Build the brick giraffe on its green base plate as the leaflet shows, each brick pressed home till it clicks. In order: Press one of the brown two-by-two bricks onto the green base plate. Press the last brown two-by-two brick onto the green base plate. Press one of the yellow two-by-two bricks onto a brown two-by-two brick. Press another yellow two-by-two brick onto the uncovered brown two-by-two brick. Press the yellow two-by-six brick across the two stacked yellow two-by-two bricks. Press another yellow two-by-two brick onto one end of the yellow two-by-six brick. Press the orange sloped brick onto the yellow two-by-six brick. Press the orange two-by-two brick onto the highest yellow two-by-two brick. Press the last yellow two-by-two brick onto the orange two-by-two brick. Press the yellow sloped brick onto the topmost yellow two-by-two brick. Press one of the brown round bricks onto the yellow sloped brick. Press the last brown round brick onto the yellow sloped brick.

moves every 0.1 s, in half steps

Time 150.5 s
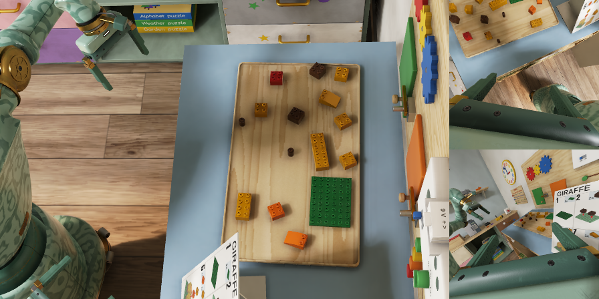C560 R399842379565507575574517434110e315892336 L409840502534590473436502423110e368836569

hold
B501503498
B503511494
R500500502 L500500502 B506521487
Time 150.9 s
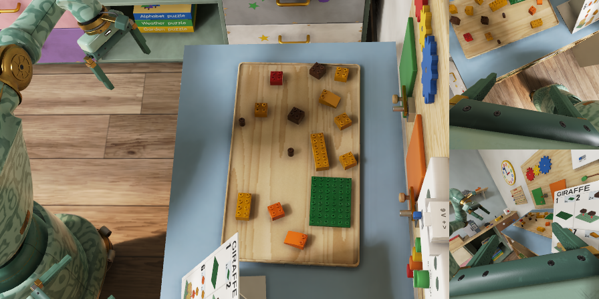C560 R399842380566507575573517434110e315892337 L411840503534590473435502424110e370836570

B510532480
B513542474
B515551469
B517557466
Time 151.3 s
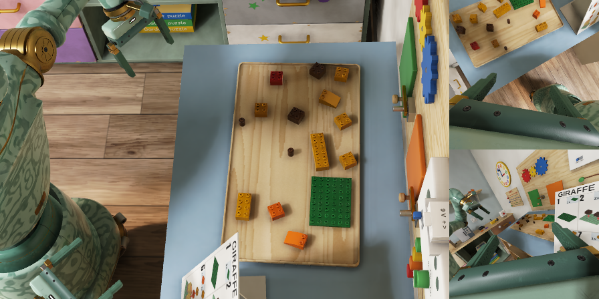C560 R404843389572507569567517428110e316892351 L425840511532590470429502430110e387836580

B519562462
B521565460
B522567459
B521566460
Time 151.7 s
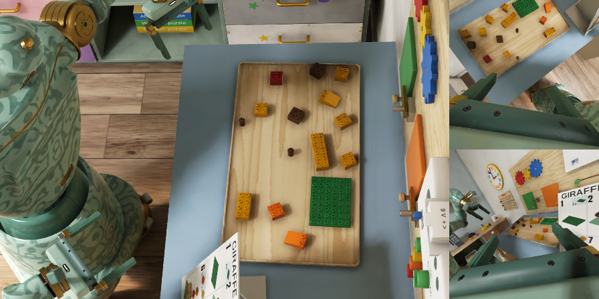C560 R412842402579508560559517421110e319892374 L447841520528590467421501438110e416836593

B520564461
R498498499 B519560463
B517554467
B514545473
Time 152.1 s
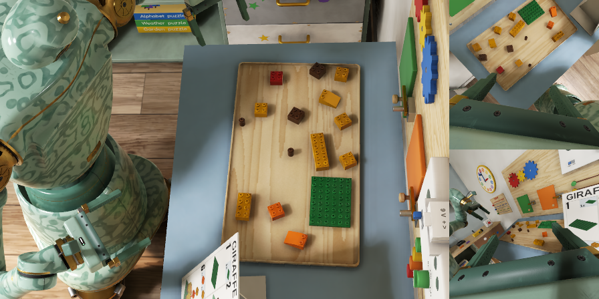C560 R420842412585508552550517415110e325892394 L467841527524590464416501447110e445836602

B511537478
B507526484
B504516490
hold
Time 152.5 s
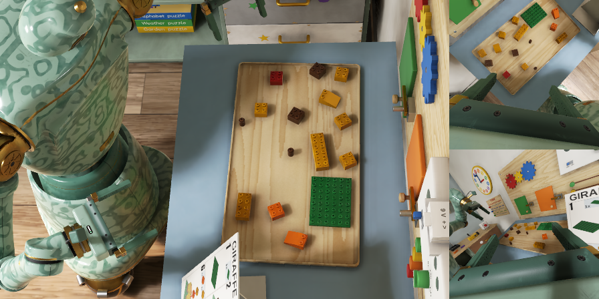C560 R423842416587508548547517413110e329892404 L475841528523590463413501450110e458836605

hold
hold
hold
hold
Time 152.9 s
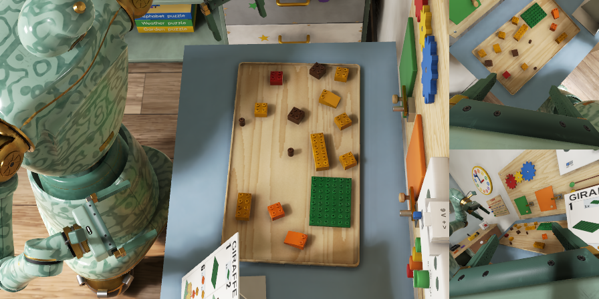C560 R423842416587507549547517413110e329892404 L475840528523590463413502450110e459836605

hold
hold
L506502498498500501500
L527508491493498499500
L556518483486494497500e498532494
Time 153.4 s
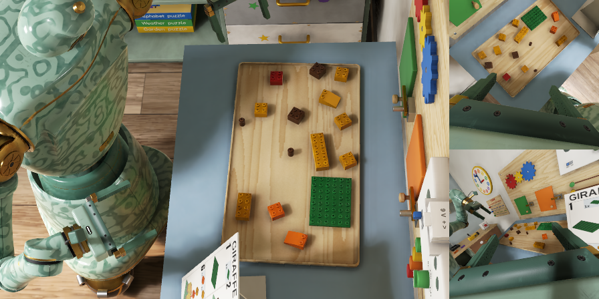C560 R423842416587507549547517413110e329892404 L478842527524589460414500449110e459838605

L588536477479490496500e489548496
L612560482476484495500e480564498
L627588497480476493500e472576497
L631616520483472492500e458580498
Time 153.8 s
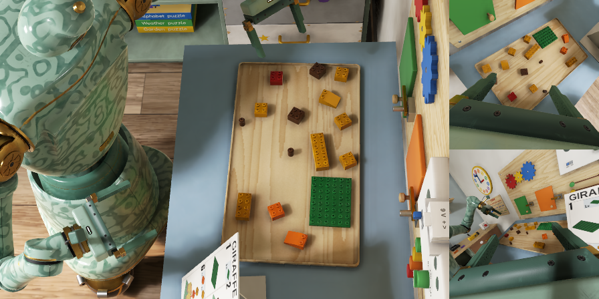C560 R423842416587507549547517413110e329892404 L502856524531581451421494439110e455850604

L617636545491470489500e445576504
L590640563500470489500e440564506
L564632568505474491500e442550507
L539604560506480493500e453534507
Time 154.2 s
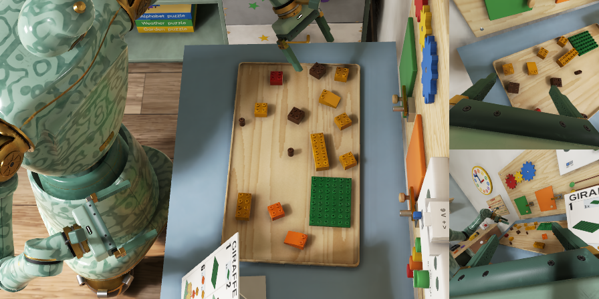C560 R423842416587508549547517413110e329892404 L520884536544579457433497426110e444863605

L517564540507488495500
L506526519
hold
hold
hold
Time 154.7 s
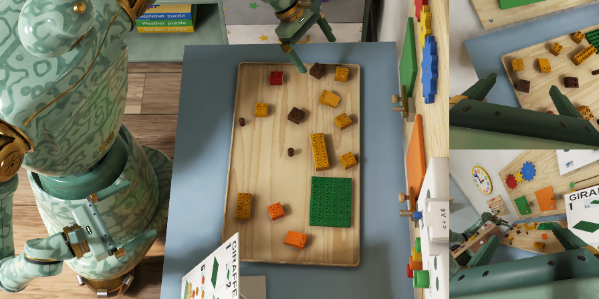C560 R423842416587507549547517413110e329892404 L521889539547579460435500424110e441865606

L500500500500500500460
L500498500500500500460
L500498500500500500460
L498498501500500500486
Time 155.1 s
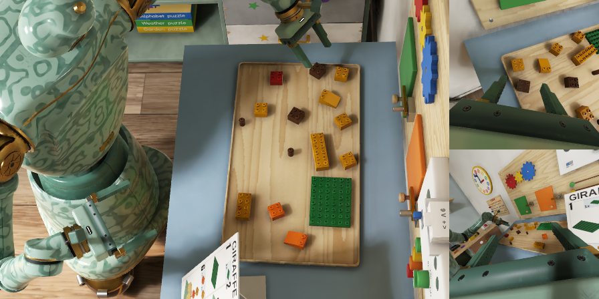C560 R423842416587507549547517413110e329892404 L521889539547579461435500424069e441865606

hold
hold
L500502500
L501510497
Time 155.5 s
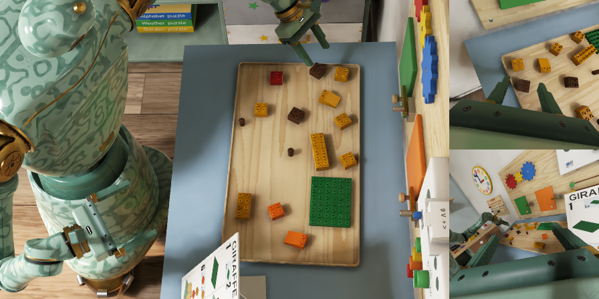C560 R423842416587507549547517413110e329892404 L521889539547579460435500424058e441865606

L502520495500498500492
L503534492
L505542491499498498496
L502542495
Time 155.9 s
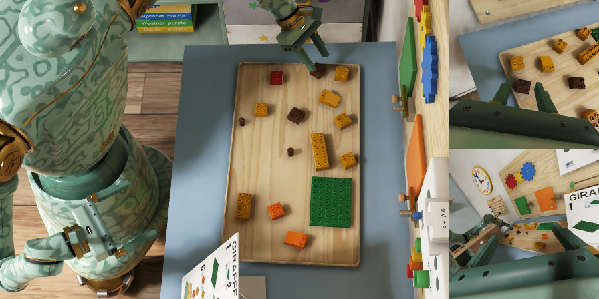C560 R423842416587507549547517413110e329892404 L522896538547579461436500423046e440868604

L501536497
L500526500
L500518500
hold
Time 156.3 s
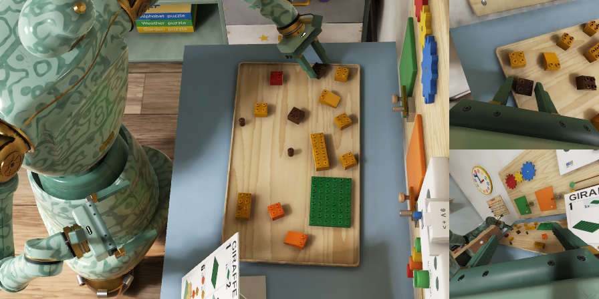C560 R423842416587507549547517413110e329892404 L522902538548579461436500423046e438871603

L498502501
hold
L498500501498500501460
L500500500498500501460
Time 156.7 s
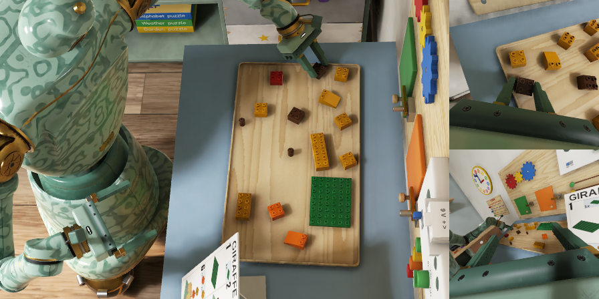C560 R423842416587507549547517413110e329892404 L522902538548578460436500423031e438871603

L500500500501500502462
hold
L500500500500500500500
hold
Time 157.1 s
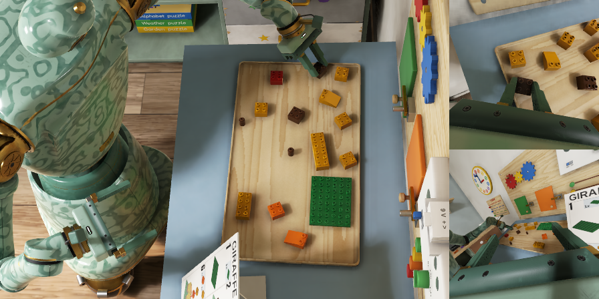C560 R423842416587507549547517413110e329892404 L522902538548579461436500423030e439871603

hold
L498480496
L498462486
L503452455500506500500
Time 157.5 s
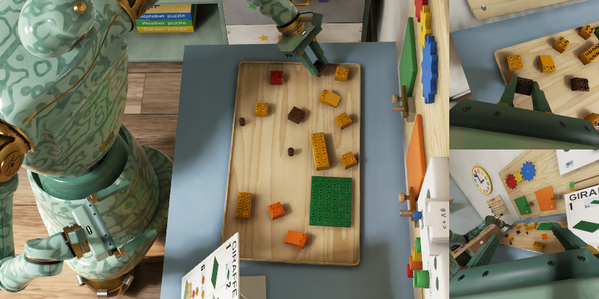C560 R423842416587507549547517413110e329892404 L522898536547579461436500423030e440870603

L502458423500512500500e556486474
L503468401500522500500e565494459
L502478393497532499500e565500448
L503488390497538499500e562506441
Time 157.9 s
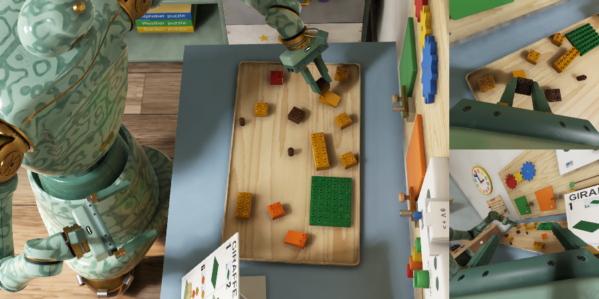C560 R423842416587507548547517413110e329892404 L523892516540579453424500435030e453868596

L503492390497540499500e559512429
L500494389500540500500e555512424
L500498389500540500500e552510419
L501500391497540499500e546508415
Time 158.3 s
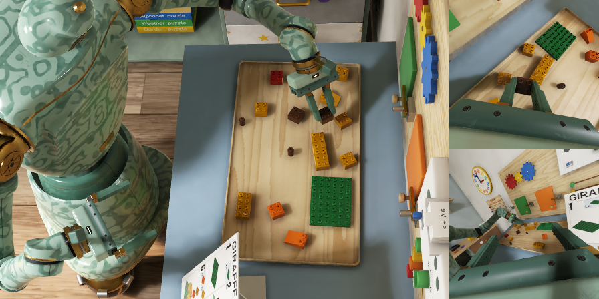C560 R423842416587507548547517413110e329892404 L523891493525579445409500458030e464869580

L501504391497540499500e542506410
L499504392499540498500
L499508392500538500500
L500510393500538500500
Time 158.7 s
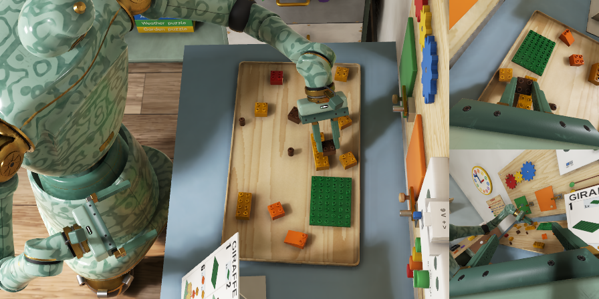C560 R423842416587507548547517413110e329892404 L523893471509579439401500485030e473869561

L501512395497538499500
L500512409497534499500
L499510426499526498500
L498508451499518498500
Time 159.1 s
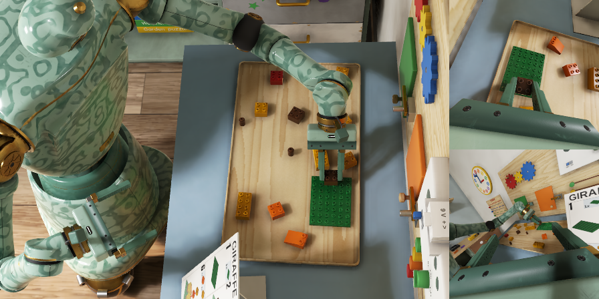C560 R423842416587507548547517413110e329892404 L523895454496579439400500507030e477864542

L499504472500510500500
L500502489500504500500
L498500496
hold
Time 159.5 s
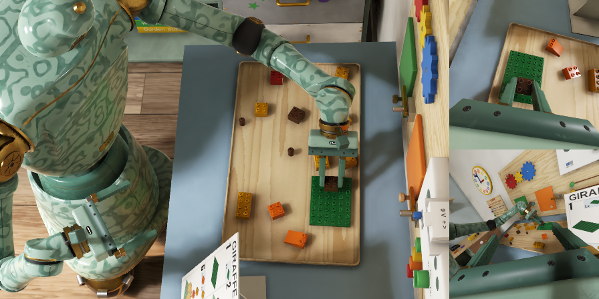C560 R423842416587507549547517413110e329892404 L523895451494579439401500510030e478863538

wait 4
L501502502
L502506504
L502508504
L501510502
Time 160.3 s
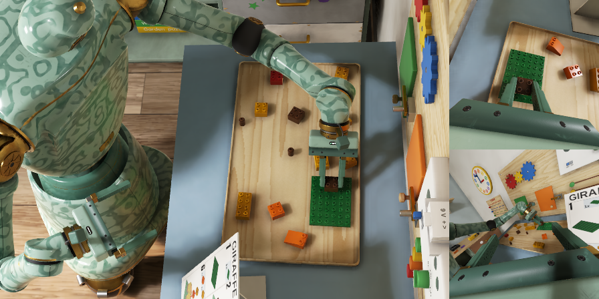C560 R423842416587507549547517413110e329892404 L524897452494579439401500510030e477863538

L500508500
L500506500
L500504500500498500500
L498504501
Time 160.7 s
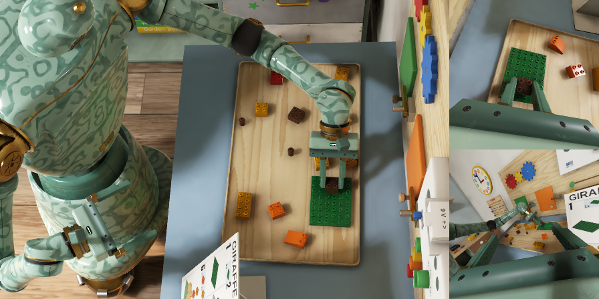C560 R423842416587507549547517413110e329892404 L524898452494579439400500510030e477864538

L498504501
L500504500
L500508500
L499510498
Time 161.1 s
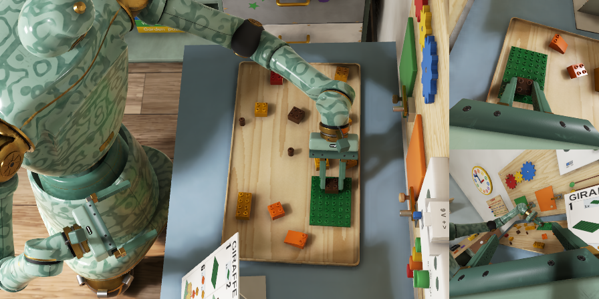C560 R423842416587507549547517413110e329892404 L524900452494579439400500509031e477864537

L499514498
L499518498
L497520499
L498520501
hold
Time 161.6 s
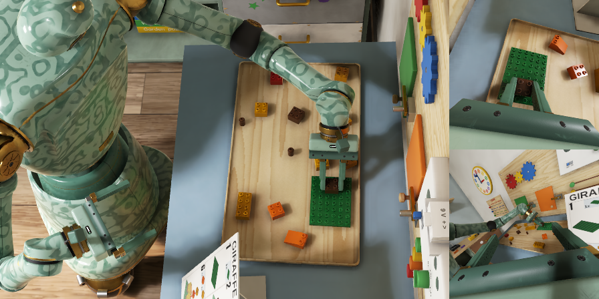C560 R422842416587507549547517413110e329892404 L524900451494578438400500509031e477865537

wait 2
L501510502
L501502502502500499511e498504496
L501500502
L501500502502500499500
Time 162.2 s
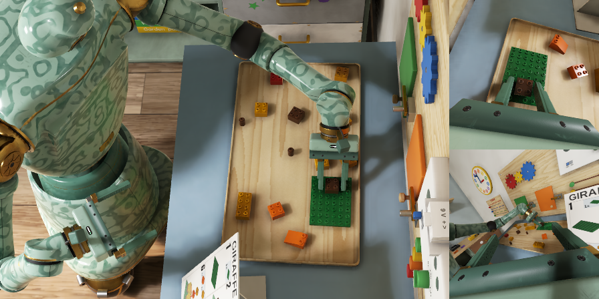C560 R423842416587507549547517413110e329892404 L524900451494578438400500509042e476865537

hold
hold
L499494503
L500492504
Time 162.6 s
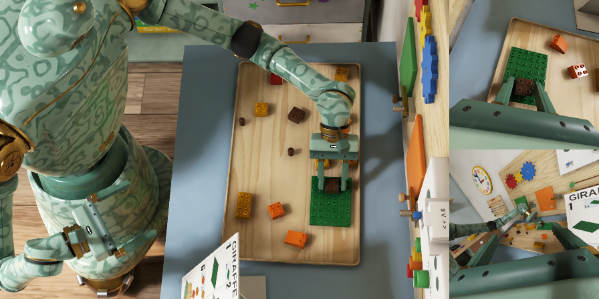C560 R423842416587507549547517413110e329892404 L524899452494579439400500509042e476865537

hold
hold
L500498500500500500460
hold
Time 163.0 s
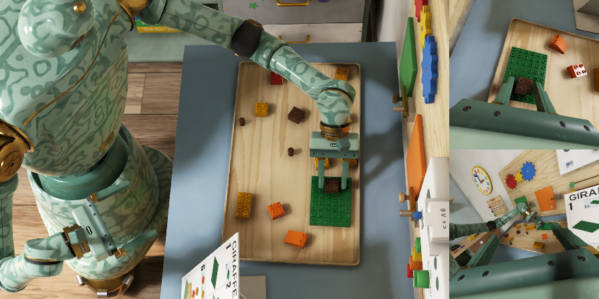C560 R423842416587507549547517413110e329892404 L524899452494579439400500509031e477864537

hold
hold
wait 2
L497498499496500500500
L496496500493500499500
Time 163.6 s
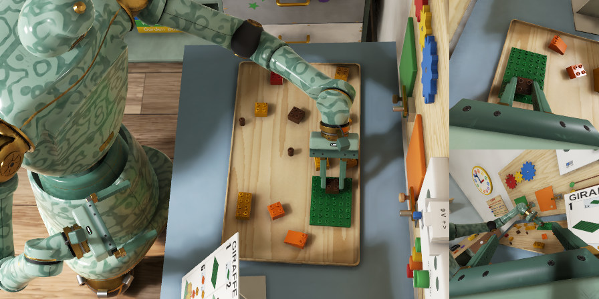C560 R423842416587507549547517413110e329892404 L524899452494578437400500509030e476865537

L496500502
L498504501
L499508498
L499512498
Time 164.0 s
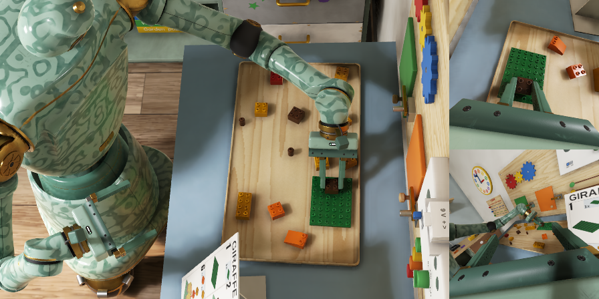C560 R423842416587507549547517413110e329892404 L524899452495577436400501509030e476866538

L498518496
L498522496
L498524496501500502500
hold
